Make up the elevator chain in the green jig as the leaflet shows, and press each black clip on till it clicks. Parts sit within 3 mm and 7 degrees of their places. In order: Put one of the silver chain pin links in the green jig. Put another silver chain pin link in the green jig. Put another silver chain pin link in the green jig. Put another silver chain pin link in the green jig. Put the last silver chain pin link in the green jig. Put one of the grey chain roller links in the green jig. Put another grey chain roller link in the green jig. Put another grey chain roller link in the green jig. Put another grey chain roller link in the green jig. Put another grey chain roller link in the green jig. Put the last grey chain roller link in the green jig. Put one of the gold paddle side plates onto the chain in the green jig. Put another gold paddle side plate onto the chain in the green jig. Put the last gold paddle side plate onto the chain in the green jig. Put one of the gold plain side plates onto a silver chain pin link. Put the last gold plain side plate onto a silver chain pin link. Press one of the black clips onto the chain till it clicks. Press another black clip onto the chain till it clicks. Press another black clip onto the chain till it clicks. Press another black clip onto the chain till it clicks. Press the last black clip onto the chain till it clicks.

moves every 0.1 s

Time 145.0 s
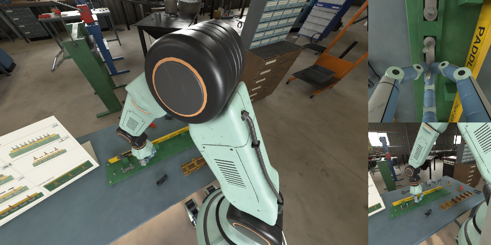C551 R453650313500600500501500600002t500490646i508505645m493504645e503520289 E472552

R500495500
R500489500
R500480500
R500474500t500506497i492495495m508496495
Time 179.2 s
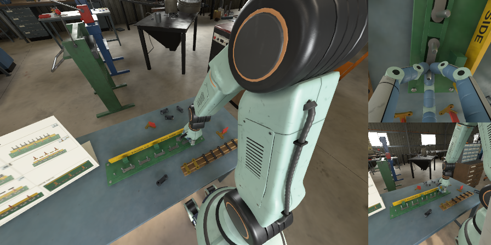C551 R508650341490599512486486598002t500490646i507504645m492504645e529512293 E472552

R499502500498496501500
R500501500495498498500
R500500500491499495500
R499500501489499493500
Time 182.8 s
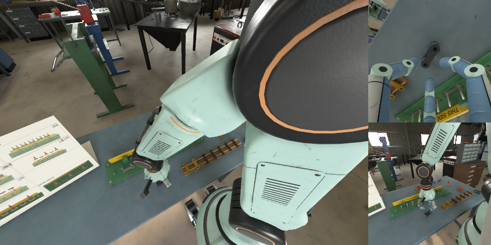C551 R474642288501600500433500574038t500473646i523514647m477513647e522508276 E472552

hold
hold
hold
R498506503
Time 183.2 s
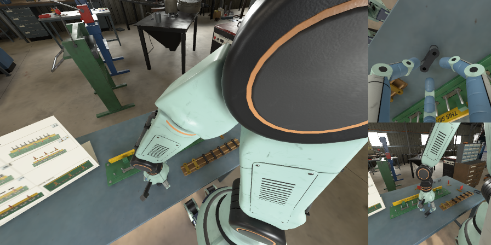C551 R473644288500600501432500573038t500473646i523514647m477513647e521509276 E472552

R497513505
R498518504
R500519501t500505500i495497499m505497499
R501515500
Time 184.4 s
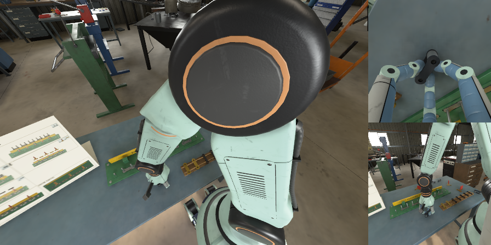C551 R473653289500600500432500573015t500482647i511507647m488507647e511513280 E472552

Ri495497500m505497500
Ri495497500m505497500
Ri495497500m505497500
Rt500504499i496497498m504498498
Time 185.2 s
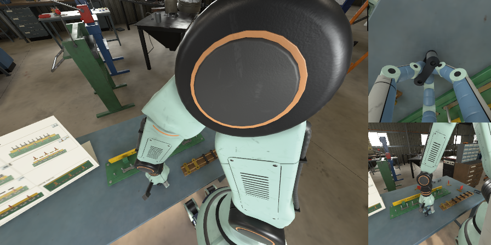C551 R473651289500600500432500573001t500486645i505502646m494502645e514512279 E472552

R500475500499500500500
R500477500
R500483500
R500491500
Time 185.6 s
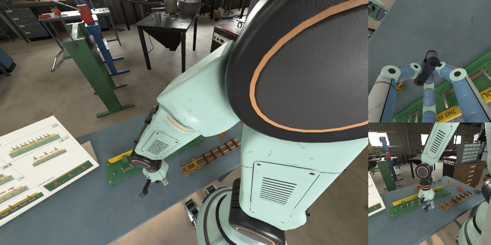C551 R472642289500600500432500573000t500486645i505502646m495502645e522508276 E472552

hold
hold
hold
R486498502501502500500
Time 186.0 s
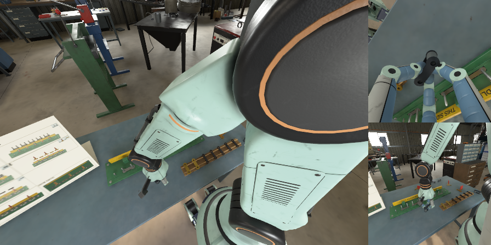C551 R472641289500600500432500573000t500486645i505502646m495502645e523508276 E472552

R470496504501504500500
R455494507501506501500
R446492508502508502500
R442492509502509502500
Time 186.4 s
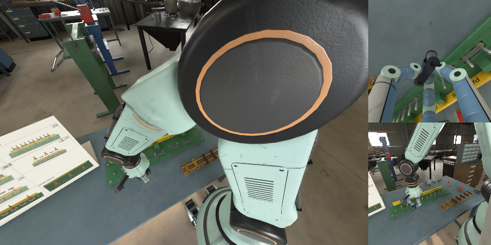C551 R451638292499600502440497580000t500486645i505502646m495502645e513512278 E472552

R441492509502509502500
R442494509502509502500
R443496508502508502500
R454502507502506502500
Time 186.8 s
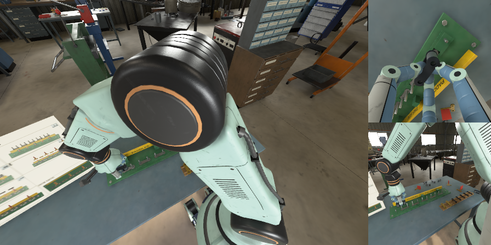C551 R426636296497600505451494587000t500486645i505502646m495502645e498520280 E472552

R469508505501504502500
R484510503
R496509501501501501500
R500506500
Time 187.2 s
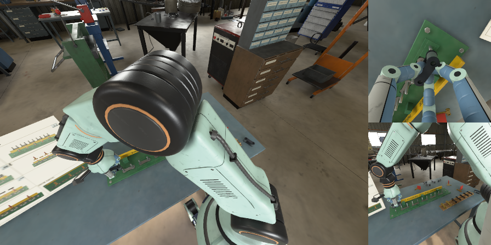C551 R420640297497600507454492588000t500486645i505502646m495502645e491525280 E472552

hold
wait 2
R500500501
R501502502
R501504502
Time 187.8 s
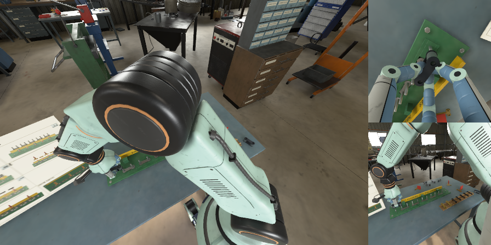C551 R420641298496600507454492588000t500486645i505502646m495502645e490525281 E472552

R500505501
R500505501
R500505500
R500505500
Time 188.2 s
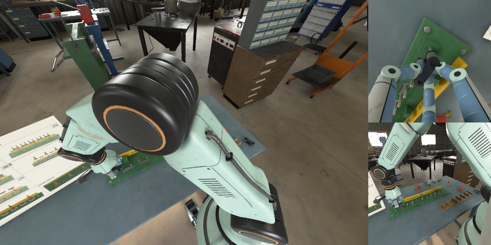C551 R420643298496600507454492588000t500486645i505502646m495502645e489526281 E472552

R500505500
R500505500
R500505500
R500505500
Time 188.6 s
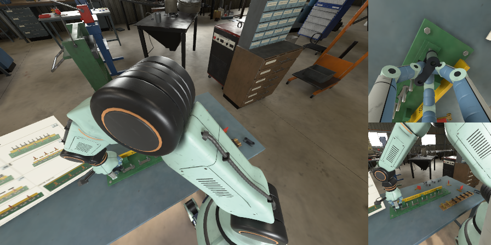C551 R420645298496600507454492588000t500486645i505502646m495502645e488527281 E472552

R500505500
R500505500
R500505500
R500505500
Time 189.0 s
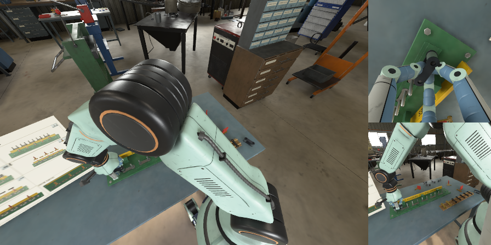C551 R420647298496600507454492588000t500486645i505502646m495502645e487528282 E472552

R500505500
R500505500
R501505500
R501504500t500510495i484492489m516492489
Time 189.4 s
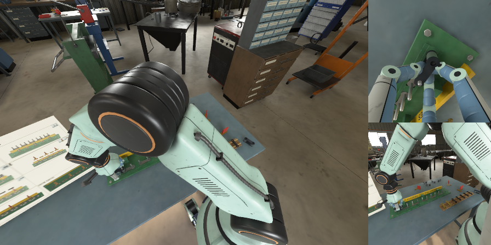C551 R420650298496600507454492588000t500486645i505502646m495502645e486529282 E472552

Rt500501498i497500496m503500496
Rt500491501i513509500m488508500
R500500500t500487502i518511501m482511501
Rt500487502
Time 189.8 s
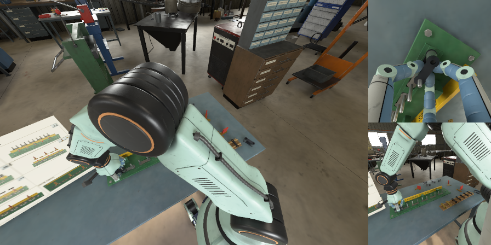C551 R420651298496600507454492588019t500479646i514508645m486508645e486529282 E472552

hold
Rt500498500
Rt500501500
hold
hold
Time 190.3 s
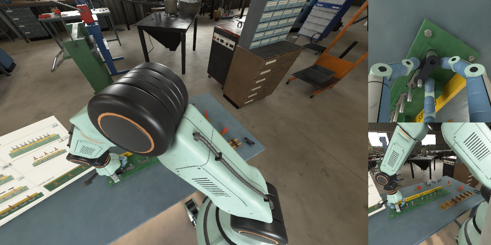C551 R420651298496600507454492588038t500473646i523513647m477513646e486529282 E472552

R500491500
R500482500
R501475502
R503473506499500500500
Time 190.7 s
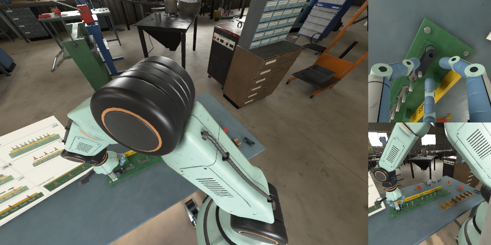C551 R420644299496600507454492588038t500473646i523513647m476513646e489526281 E472552

R507478516
R512486528500499499500
R517493541500499499500
R521497551499499499500
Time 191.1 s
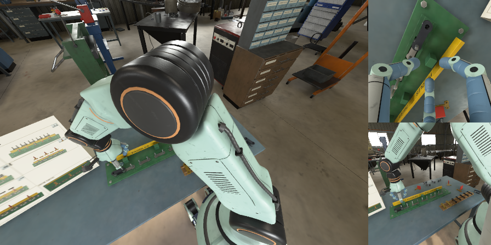C551 R425637310497600506453493588038t500473646i523513647m476513646e495524285 E472552

R523500554499498499500
R524501554
R523502553500498499500
R523502553499498499500
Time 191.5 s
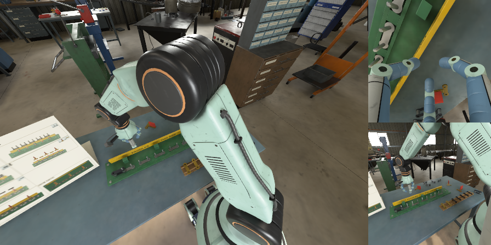C551 R435637334498600504450495587038t500473646i523513647m476513646e499525295 E472552

R523502554499498499500
R523501554500498499500
R523502552500498499500
R523502553500498499500
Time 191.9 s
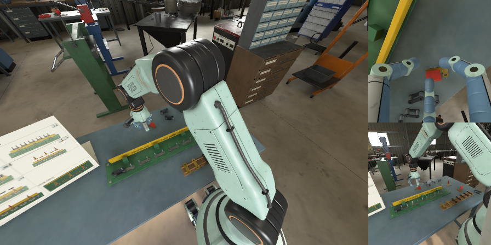C551 R446638357499600502447498585038t500473646i523513647m476513646e501530305 E472552

R523502554500498500500
R523502554499498500500
R523502554499498499500
R522503552500498499500
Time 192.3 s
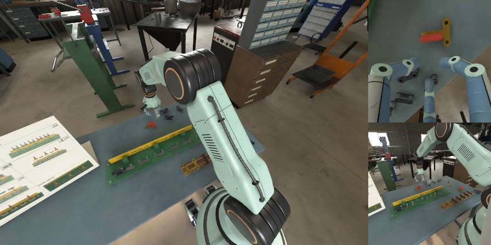C551 R456639381499600500445500583038t500473646i523513647m476513646e503539318 E472552

R520507545
R516510536500499500500
R510510523
R504509512
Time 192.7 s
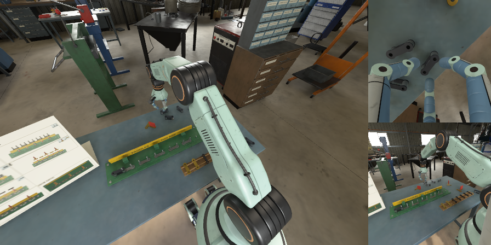C551 R463642397499600499443501582038t500473646i523513647m476513646e505550327 E472552

R501505504
hold
hold
hold
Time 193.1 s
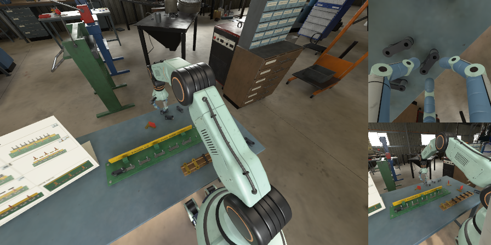C551 R464644398499600499443500582038t500473646i523513647m476513646e505551328 E472552

R500505505501503499500
R501511510501505499500
R501518508500504500500
R501520504t500505500i495498500m504498500
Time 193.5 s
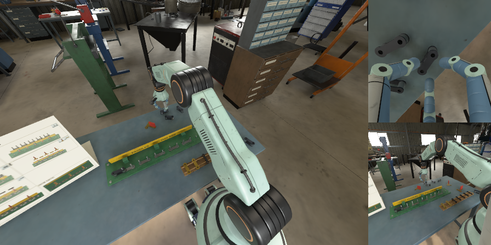C551 R464648401500600500448500585038t500473646i523513647m476513646e504555330 E472552

R500517501
R500512500t500505500i495498500
Rt500505500i496497500m504498500
R500501500t500505500i496497500m504498500
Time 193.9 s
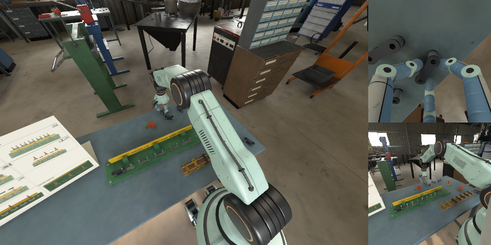C551 R464654401500600500448500585027t500479646i518511647m481511646e504558331 E472552

Rt500505500i496497500
Rt500505500i495497500m504498500
Rt500499500i495497500m504498500
Ri495497499m504497500
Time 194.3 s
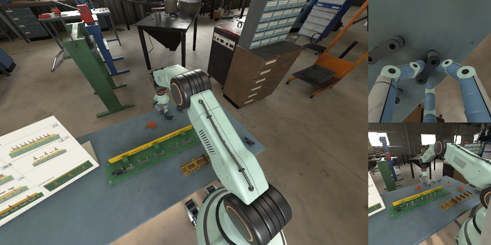C551 R464654401500600500448500585017t500483647i513508647m485510647e504558331 E472552

Ri495497499m504497500
Ri495497500m504497500
Rm504497500
Ri496497500m504497500
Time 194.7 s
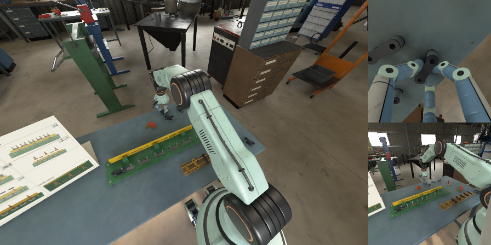C551 R464654401500600500448500585011t500481647i508505647m489506647e504558331 E472552

Ri496497500m504497500
R500499500m505497500
R500495500i497498499m505497500
R500488500t500507497i491495494m507496495
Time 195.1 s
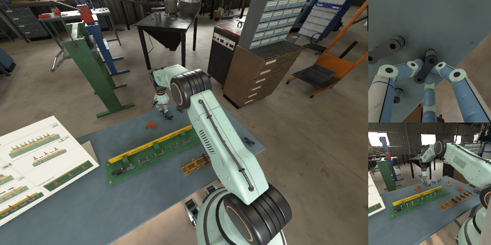C551 R464653401500600500448500585008t500480647i506503648m493504648e504557331 E472552

R500480500t500513494i484491488m514492489
R500474500t500518491i478488483m520489484
R500477500t500514493i480489485m519490486
R500483500
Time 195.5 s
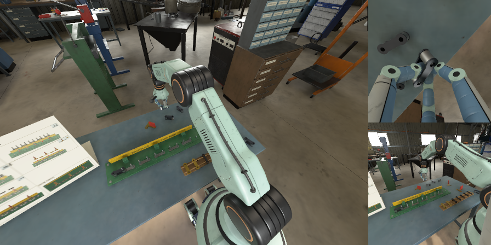C551 R464643402500600500448500585000t500489643i504499645m494500645e505553329 E472552

R500492500
hold
Rt500496502i498502499m502503500
Rt500501500i490498495m510498496
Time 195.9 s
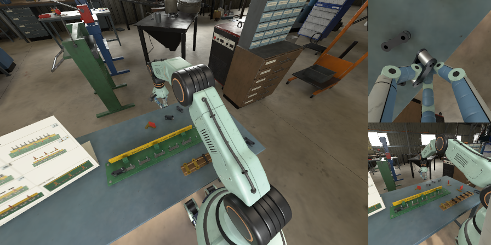C551 R464641401500600500448500585000t500488644i505500645m493500645e505552329 E472552

R499499499t500508497i483493489m517494490
R494500494501501501500t500511494i480491485m520492486
R488501489503501502500t500511495i479491486
R481501484506500503500t500510495m519492487
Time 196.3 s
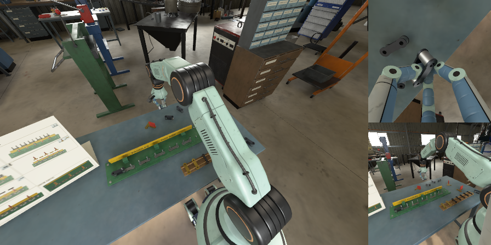C551 R461641399499600502449497586000t500489644i505500645m494500645e504550327 E472552

R478501480507500504500t500497502i497501499m503501499
R477501479507500504500t500503499i489497494m510497495
R477502479508500505500t500509495i482493487m518493488
R476502479509500506500t500496502i498502501m503501501
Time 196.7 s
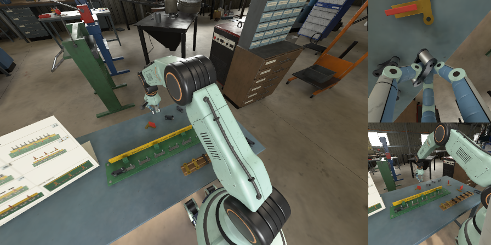C551 R451642390492599514449484585000t500489644i505500646m494500646e502542319 E472552

R476501478509500505500t500501500i492498496m507499497
R476501478509500505500t500508497i484494490m515494491
R476502479510500506500t500514493i478490484m520491485
R477502479510500506500
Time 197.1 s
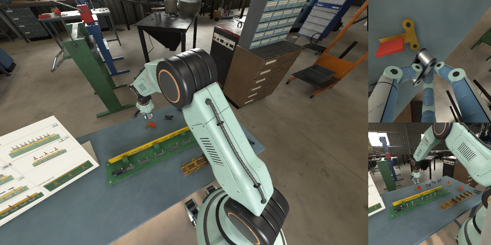C551 R440643382484595528451468581000t500490645i505500646m494500646e500536311 E472552

R477503478510500506500t500512494m520491486
R477502478510500506500t500496502i499502500m502502501
R477502479509500506500t500501500i492498496m507499497
R476503479509500506500t500508496i484493490m515494490
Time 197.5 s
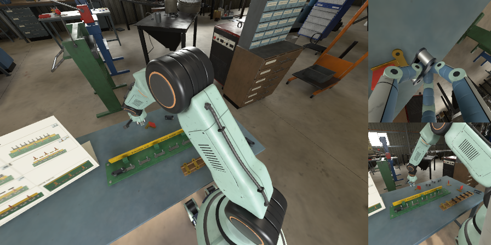C551 R431644374477588541454453576000t500488646i506501647m493501647e497533305 E472552

R477503479509500505500t500514492i478490484m521490484
R477504478508500505500m520491485
R477506480508500505500m520491486
R479509482507500504500
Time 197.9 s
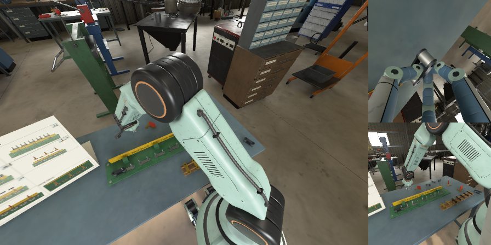C551 R420645364470580551458441569000t500490644i505500646m495500645e491534300 E472552

R481511485506500504500t500512494
R489511491504500503500
R495509496502500502500
R499505499
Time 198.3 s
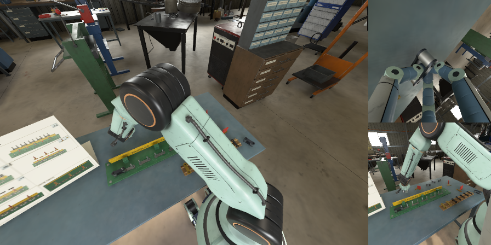C551 R413650359466574558461433563000t500490645i505500646m494500646e486538298 E472552

hold
hold
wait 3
R501500501
hold
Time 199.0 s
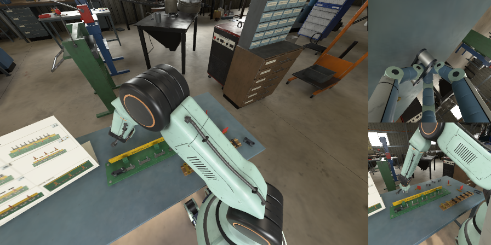C551 R413651359466574558461433563000t500491645i505500646m494500646e486538298 E472552

R501500500
hold
hold
R500500500499500499500
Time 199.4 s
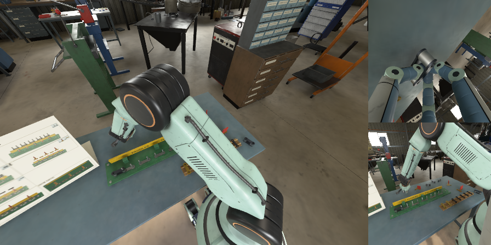C551 R414651359466575557461433564000t500491645i505500646m494500646e486538298 E472552

R500502500498500498500
R500504500498500498500
R500505500
R500504500
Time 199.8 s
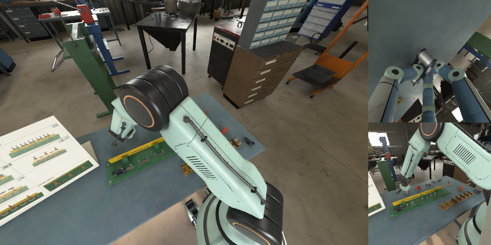C551 R414653359468576556460436565000t500491645i505500646m494500646e485539299 E472552

R500504500
R500503500
hold
hold
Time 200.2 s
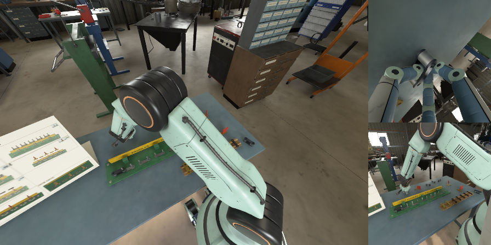C551 R414654359468576556460436565000t500490645i505500646m494500646e485540299 E472552

hold
hold
hold
hold
